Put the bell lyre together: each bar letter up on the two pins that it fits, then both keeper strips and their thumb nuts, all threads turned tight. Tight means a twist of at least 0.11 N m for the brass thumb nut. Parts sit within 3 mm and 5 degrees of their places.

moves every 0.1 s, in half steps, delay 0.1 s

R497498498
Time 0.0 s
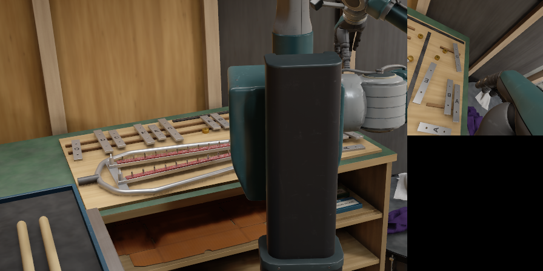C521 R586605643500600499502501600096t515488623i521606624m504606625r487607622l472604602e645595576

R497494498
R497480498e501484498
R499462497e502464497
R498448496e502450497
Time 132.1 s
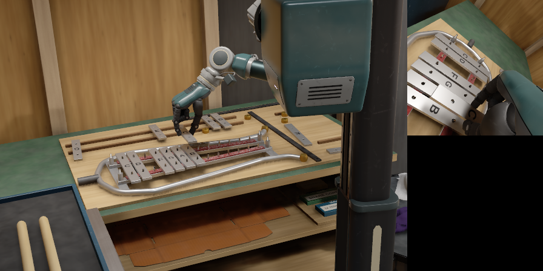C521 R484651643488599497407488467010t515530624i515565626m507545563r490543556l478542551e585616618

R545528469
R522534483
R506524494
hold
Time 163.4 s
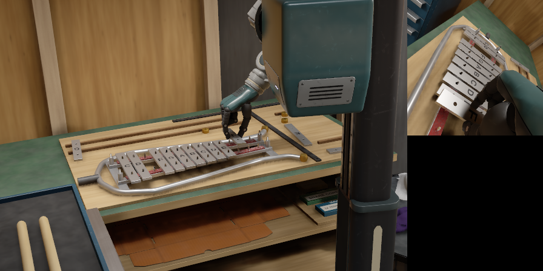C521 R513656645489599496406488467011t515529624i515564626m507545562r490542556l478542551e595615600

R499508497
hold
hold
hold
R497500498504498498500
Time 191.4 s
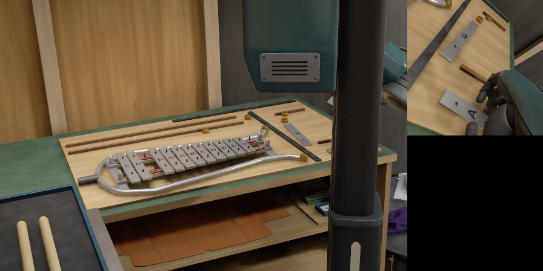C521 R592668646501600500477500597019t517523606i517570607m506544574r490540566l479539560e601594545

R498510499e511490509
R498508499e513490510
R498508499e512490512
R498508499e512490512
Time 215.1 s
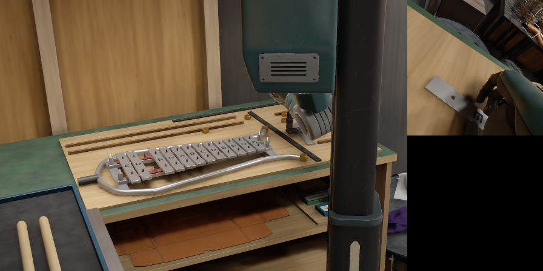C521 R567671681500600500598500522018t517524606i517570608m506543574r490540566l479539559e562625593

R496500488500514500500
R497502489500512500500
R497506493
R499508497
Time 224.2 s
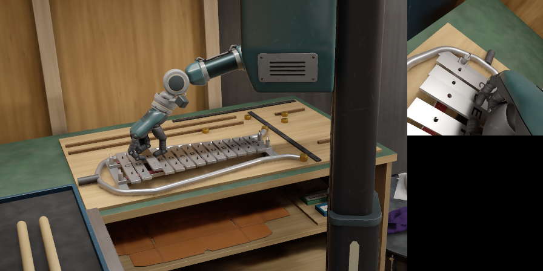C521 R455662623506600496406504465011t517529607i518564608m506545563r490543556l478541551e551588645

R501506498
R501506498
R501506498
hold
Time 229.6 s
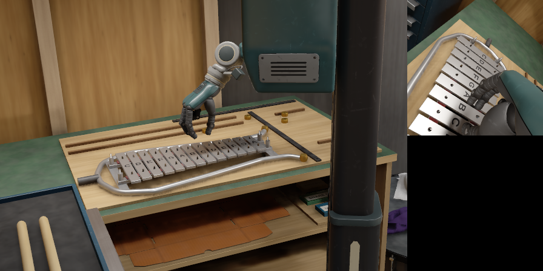C521 R495649639502600497406501465027t515526624i524568625m506568625r490541566l479539559e592587623

R592502533500500500500t500506499i500495499m500496499l500501499e532548414
R590504534499500502500t500503500i500497500m500498500l501500500e523534427
R590502534t500503499m500498499e518522440
R590502534500500500500t500499500m500500501l500500501e512520449
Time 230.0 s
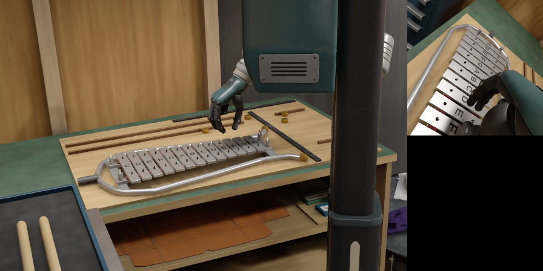C521 R511649645500600498406500465021t515529624i524565625m506565625r490541566l479539559e597593610

R590502534502500501500e514510462
R590502534e504514467
R591500535501498503500e503510476
R590502534e504502486
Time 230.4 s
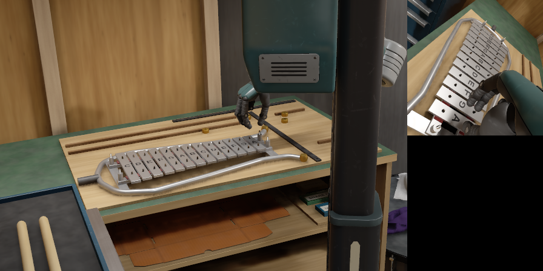C521 R530649652499600498406498465022t515528624i524565626m506565626r490541566l478539560e600596600

R590502534e500506493
R585512533500500500500e492510498
R578526529
R557544521500500500500
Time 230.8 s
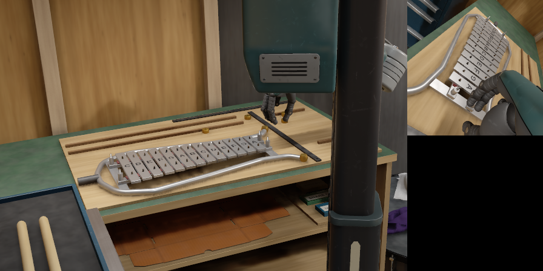C521 R551650660497600498407496464022t515528624i524565626m506565626r490541566l478539560e600598597

R532554513
R510552504
R500540500
R498524499
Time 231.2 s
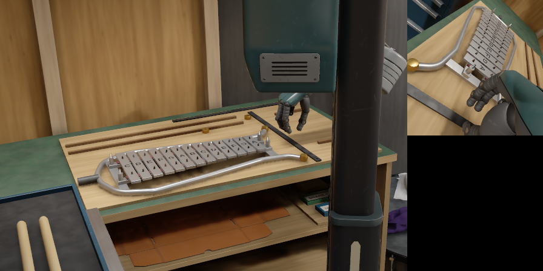C521 R557659663496600498407496464022t515528624i524565626m506565626r490541566l478539560e598599599

hold
hold
hold
hold
hold
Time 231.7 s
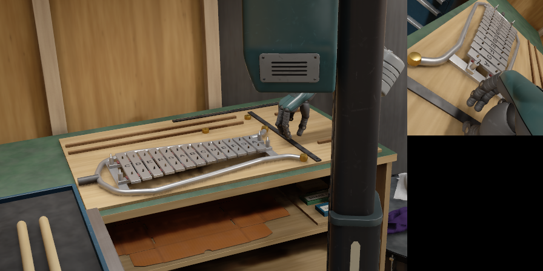C521 R557662663497600499407496464022t515528624i524565626m506565626r490541566l478539560e597600599

R494498499
hold
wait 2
R502502489
R505504480
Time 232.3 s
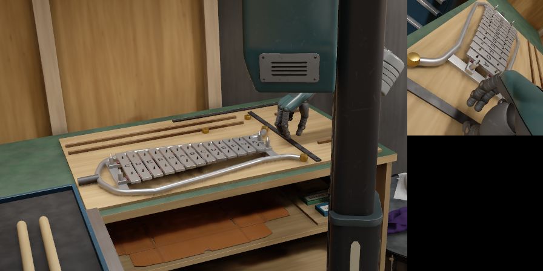C521 R557662663497600499407496464022t515528624i524565626m506565626r490541566l478539560e597600598

R509506473500502500500
R507504476
R505502484
hold
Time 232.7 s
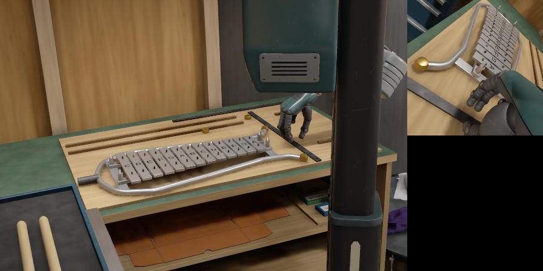C521 R558663659497600498406496465022t515528624i524565626m506565626r490541566l478539560e599600595

hold
R498500499
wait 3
R498502499
R498508499
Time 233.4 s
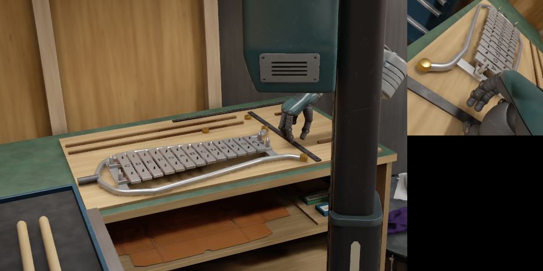C521 R559664658496600498406496465022t515528624i524565626m506565626r490541566l478539560e599600594

R498512499
R497512498
R497510498
R498510496
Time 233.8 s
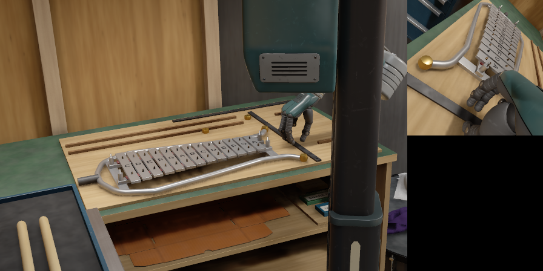C521 R559666658496600498406496465022t515528624i524565626m506565626r490541566l478539560e598601594

R499510497
R498510499
R498498499t500500501
hold
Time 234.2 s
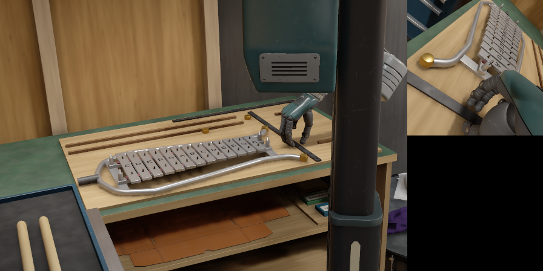C521 R559667658496600499406496465022t516528624i524565626m506565626r490541566l478539560e598601594

hold
Rm500500499
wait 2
Rt499502500i500498500m500499500
Rt500506500i500494500m500496501
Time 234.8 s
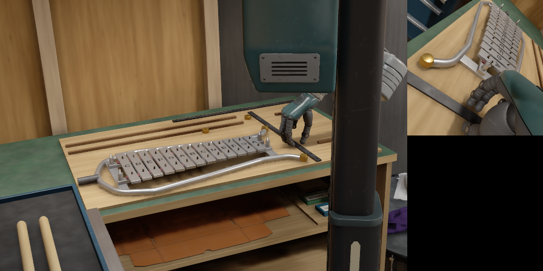C521 R559667658497600499406496465022t515528625i524565626m506565625r490541566l478539560e598601594

hold
Rt500507499i500494500m500495500
Rt500507499i500499499m500494499
Rm500494500
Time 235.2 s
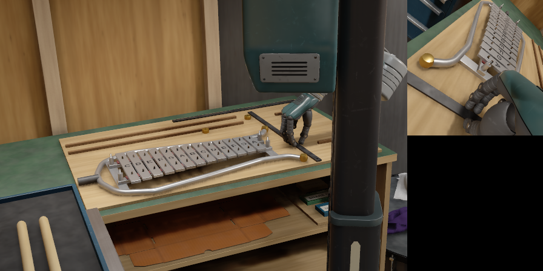C521 R559667658497600498406496465011t515534625i524559626m506560626r490541566l478539560e598601594

Rt500501500i500498500m500499500
Rt500506498i499495499m500498498l501500499
R498502499t501508497i499495499m500497497r500500498l501500497
Rt501508497i499495499m500496498r500500497
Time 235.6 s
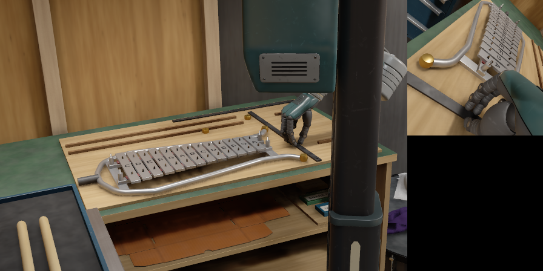C521 R559667658496600499406496465005t515537624i524557625m506558624r490541565l479539559e598601594

Rr500500497l500500497
Rt500505499i499496499m500496499r500500497
Rt500506499r500500497l500501498
Rt500508498i499496499l500501498
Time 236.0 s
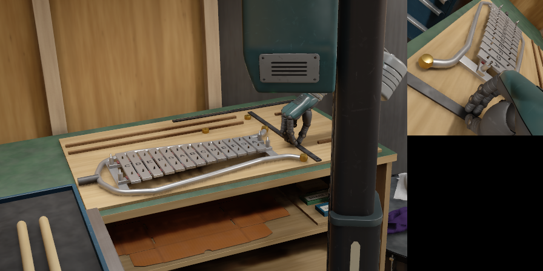C521 R559667658496600498406496465002t516539623i523554625m507557625r490541562l479539556e598601595

R498502499t501508497i500496498m499495498r500501498l501501498
R498498499t501509496i499495498r500501498l500501498
R499492497t501510496m499494497r500501498l500501498
R499486497
R498484499r499501498l500501498
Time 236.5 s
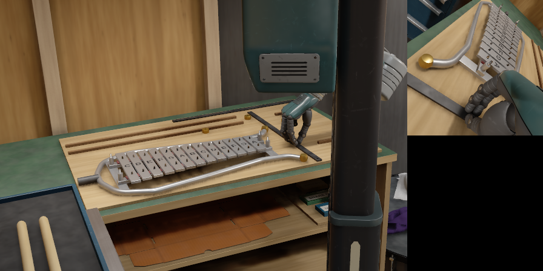C521 R559666658497600498406496465001t515539623i523554625m506557625r490541559l478541553e598601594

R500486500
R502490501
R503494499500498500500
R506498501500496500500
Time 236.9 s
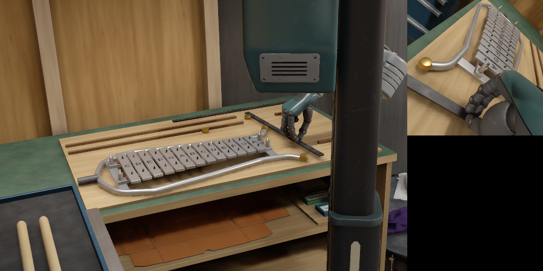C521 R559664659497600498406496465001t515539623i523554625m506557625r490542557l478542551e599600594

R514498504500492500500
R524498510500490500500
R531498514501488498500
R535500516501486498500
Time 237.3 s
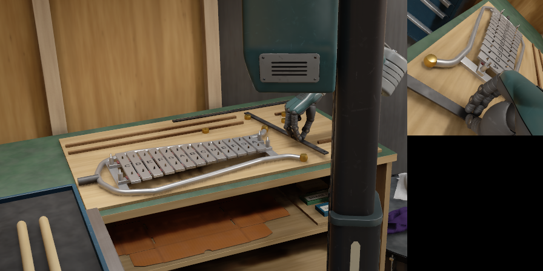C521 R562663660496600498408496461001t515540623i523554625m506557625r490542557l478542551e599599596

R535500516500484500500
R533498518500486500500
R530498516501486498500
R525498513501488498500
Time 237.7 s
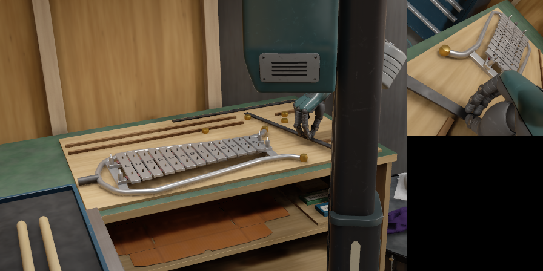C521 R570664663497600498412496452001t515540623i523554625m506557625r490542557l478542551e599596602

R516498508500492500500
R509500505500496500500
R503506502
R500508500
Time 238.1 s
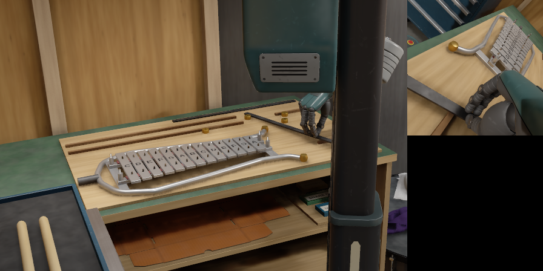C521 R574664666497600498415496447001t515540623i523553625m506557625r490542557l478542551e599594606

R497506498
hold
hold
R498498499
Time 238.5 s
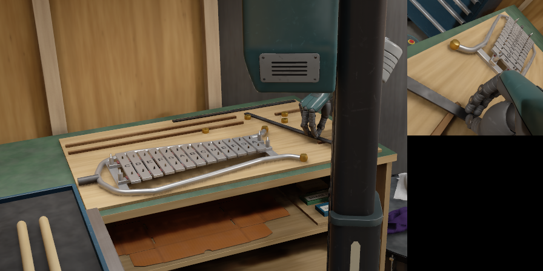C521 R574664666497600498416496447001t515539623i523553624m506557625r490542557l478542551e598594607

hold
hold
hold
hold
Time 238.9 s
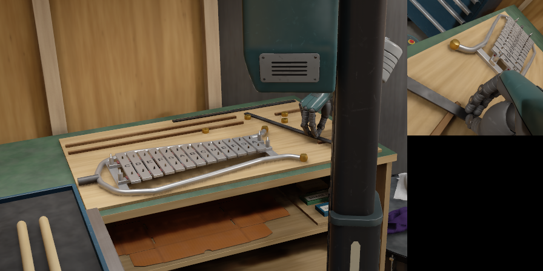C521 R574664666497600498416496447001t515539623i523553624m506557625r490542557l478542551e598594607

Rt501509497i500497499m500496498
Rt501501499i501503500m500501499r500499502l500500502
Rt500492501i501510501m500506500r500498506l501497505
R497500498t500489501i501511501m500508501r500499505l501496506
Rt500489502i500509501l501498506
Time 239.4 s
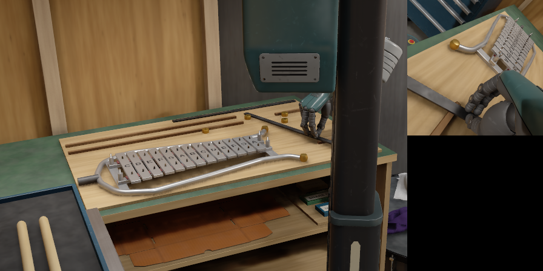C521 R574664666497600498416496447004t515539623i523557625m506559624r490541559l478541553e598594607

Ri500504500r500500502
Rt500498500m500501500r500500502
Rr500500502
R498492499r500500502
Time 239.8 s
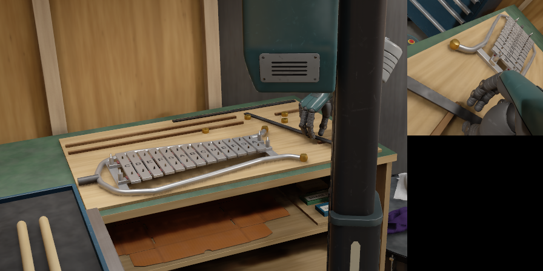C521 R574665666497600498416496447022t515528624i524565625m506565625r490541564l479539559e598594607

R498482499
R489474510
R478474529r500500501
R463478553
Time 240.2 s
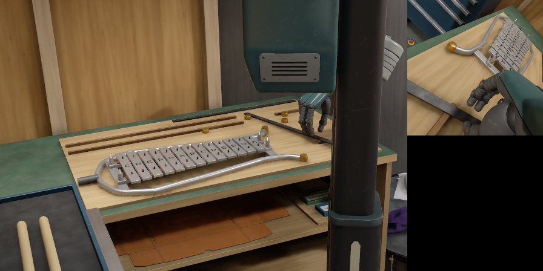C521 R572660669497600498416496447022t515528624i524565625m506565625r490541565l479539559e598593609

R454486568
R450496570
R454502563
R465506549
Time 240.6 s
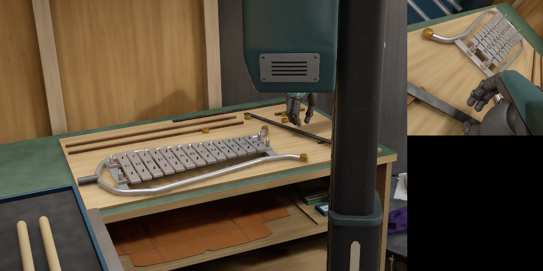C521 R564659681497600497416496447022t515528624i524565625m506565625r490541566l479539559e591592619

R477512530
R487512513
R495508501
hold
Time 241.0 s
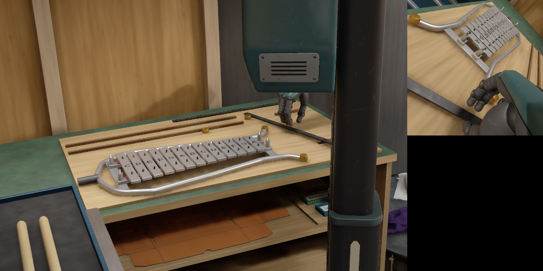C521 R561662687497600498416496447022t515528624i524565625m506565625r490541566l479539559e584592627

hold
R498498499
hold
hold
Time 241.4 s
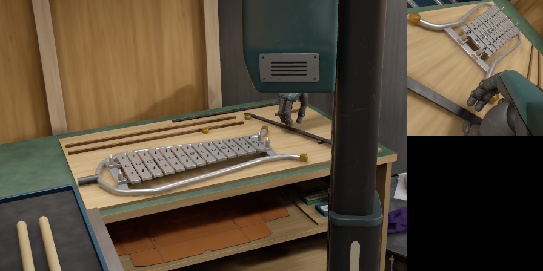C521 R561662687497600498416496447022t515528624i524565625m506565625r490541566l479539559e584592627

R494504494500494500500
R493510493500488500500
R491508495500490500500
hold
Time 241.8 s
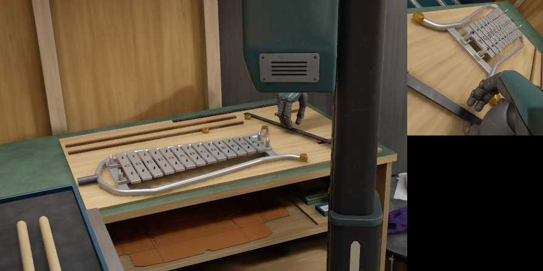C521 R560663687497600498418496442022t515528624i524565625m506565625r490541566l479539559e583592628

R498498496
hold
hold
hold
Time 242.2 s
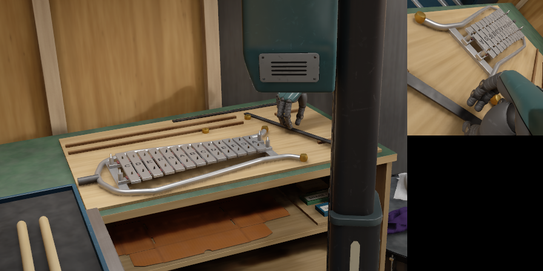C521 R560664687497600498419496442022t515528624i524565625m506565625r490541566l479539559e582592628

hold
R497500498
R497502498
R498504496
R498508496
R498510496
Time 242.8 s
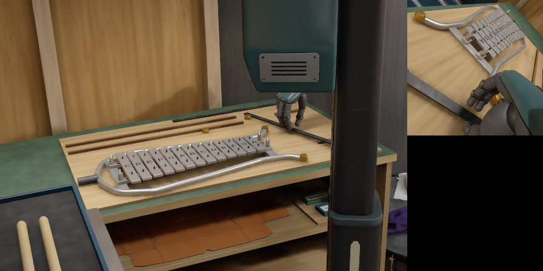C521 R560664687497600498419496442022t515528624i524565625m506565625r490541566l479539559e582592629

R498510499
R499510497
R498510496
R498510496
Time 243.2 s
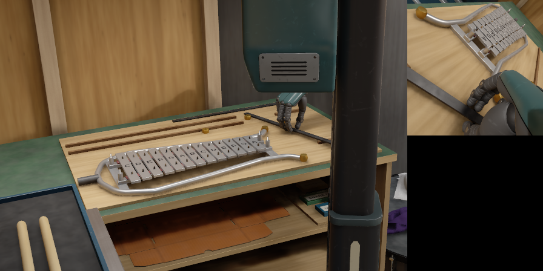C521 R560667687497600498419496442022t515528624i524565625m506565625r490541566l479539559e580593629

R498508496
R498498496
hold
hold
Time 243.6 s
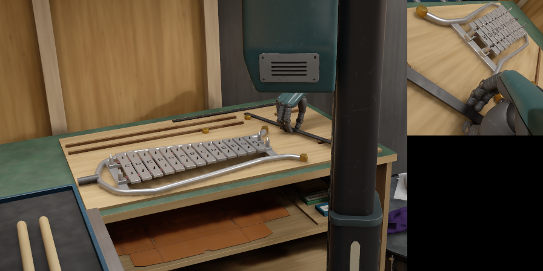C521 R560667687497600498419496442022t515528624i524565625m506565625r490541566l479539559e580593629

hold
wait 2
Rt500505500i500496500m500495500
hold
Ri500495500m500495500
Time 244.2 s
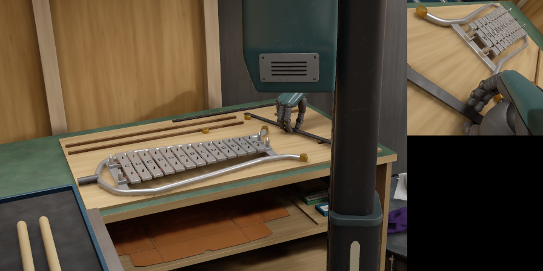C521 R560667687497600498419496442019t515529624i524563625m506563626r490541566l479539559e580593629

Rt500504500i500495500m500495500
Rt500499500i500495500m500499500
Rt500501500i500499500m500499499
Rt500507498i499498499m500497498r500500499
Rt501513496i499496498m500494497r500500497l500500498
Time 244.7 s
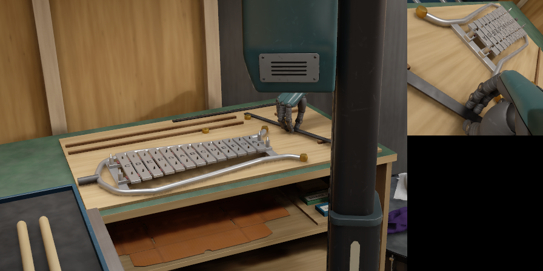C521 R560667687497600498419496442014t515531625i524559626m506560625r490541566l479539559e580593629

Rt501516495i499494498m500493497l501500497
Ri499494498r500500497
Rm499493497r500500497l501501497
hold
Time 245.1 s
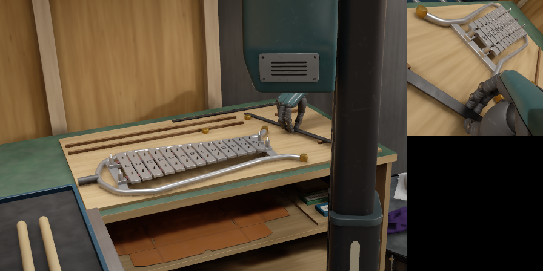C521 R560667687497600498419496442012t515533624i524559625m507559625r490540562l479539557e580593629

Rr500500497l500500498
Rl500500498
Rr500501497l500500498
R499496497
R499488497r500501498l500501498
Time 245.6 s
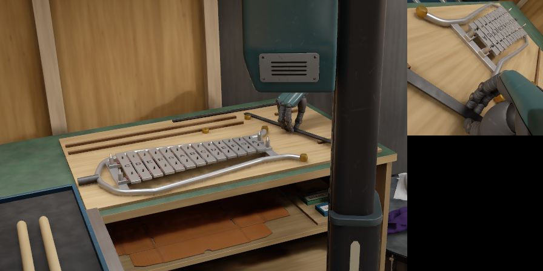C521 R560667687497600498419496442012t515533624i524559625m506559625r490541558l479540553e580593629

R499474497
R498456496
R496440495500498500500t502514496r500501499l500501499
R488424488500490500500
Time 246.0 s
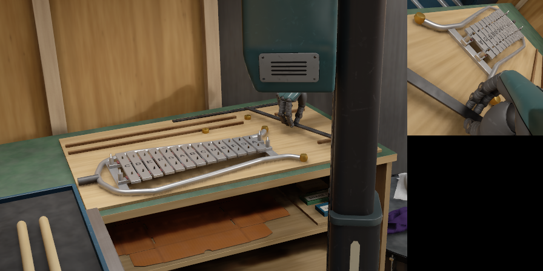C521 R560659687497600498419496442011t515533624i524559625m506559625r490542557l478541551e584591627

R478418479500480500500
R460434466500470500500
R445462452500464500500
R437486445500460500500
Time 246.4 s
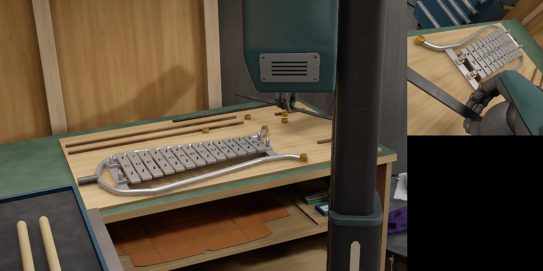C521 R553647681497600498431497428011t515533624i524559625m506559625r490542556l478542551e588589625

R436496444498460499500
R437500445498460499500
R436500447499460502500e487500513
R437498445499460502500e492482521
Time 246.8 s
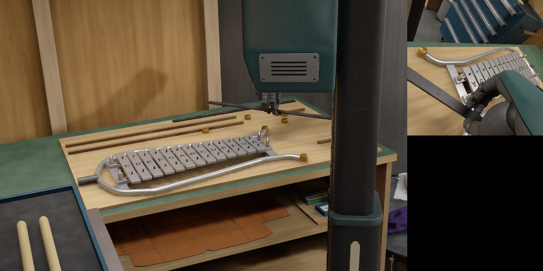C521 R542647671499600497451497413011t515533624i524559625m506559625r490542556l478542551e588590625

R437498445499460502500e491476527
R437498445500460500500e483484527
R437500445500460500500
R437498445500460500500e470492531
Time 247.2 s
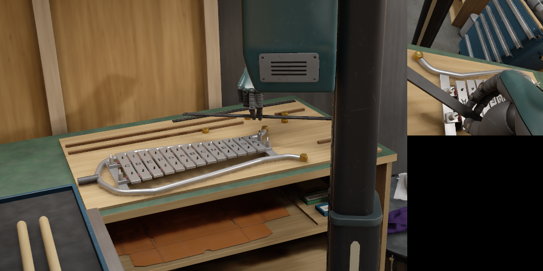C521 R530646661499600497477497403011t515533624i524559625m506559625r490542556l478542551e586587629

R437498445499460502500e468474541
R437498445499460502500e463472545
R437498445497460501500
R437498445500460500500
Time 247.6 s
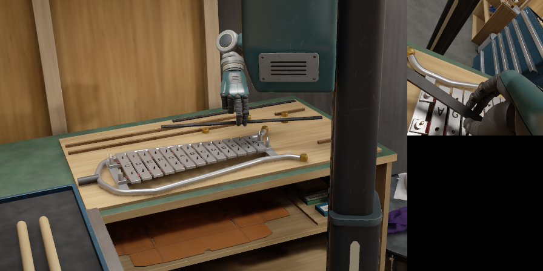C521 R517647650500600496506496400011t515533624i524559625m506559625r490542556l478542551e580583636

R437498445500460500500e440478545
R432498439499462502500e428462552
R426498434499464502500t500513496i499493498m500494498r499501499
R422498431499476502500
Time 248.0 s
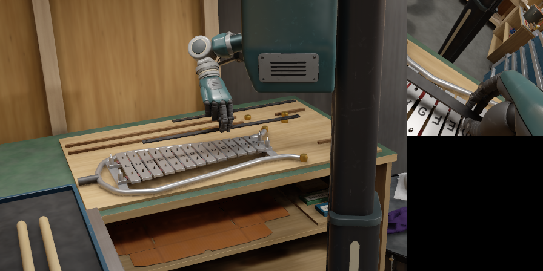C521 R504647638501600496533496406011t515533624i524559625m506559625r490542556l478542551e568579645

R422502431499488502500
R433512440
R449524453
R473530472
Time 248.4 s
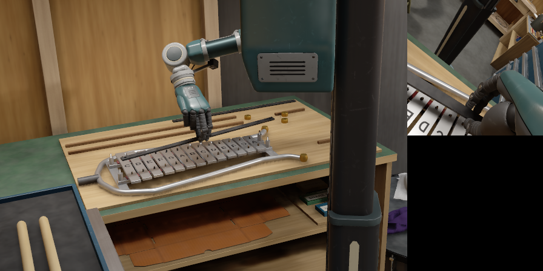C521 R488649625502600496541496409011t515533624i524559625m507560626r489543556l478542551e552584648

R489528487
R500518496
R501508498500500500500
hold
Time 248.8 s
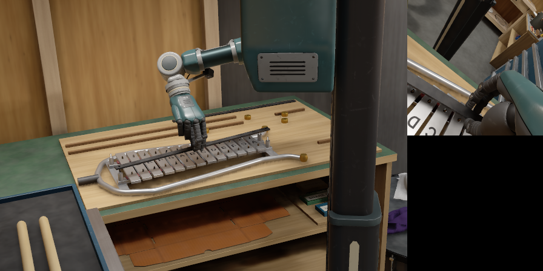C521 R487653624501600496541496409011t515533624i524559625m507560626r489543556l478542551e550588646

hold
hold
hold
hold
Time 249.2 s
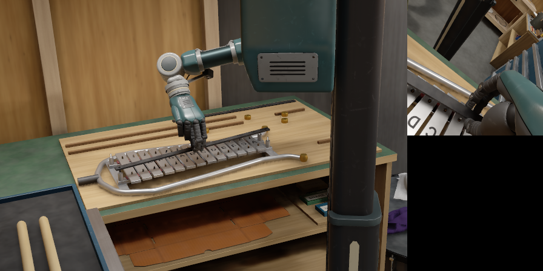C521 R487653624502600496541495409011t515533624i524559625m507560626r489543556l478542551e550588646

R504498498t502513496i499493497m499493497
hold
R504498498
hold
hold
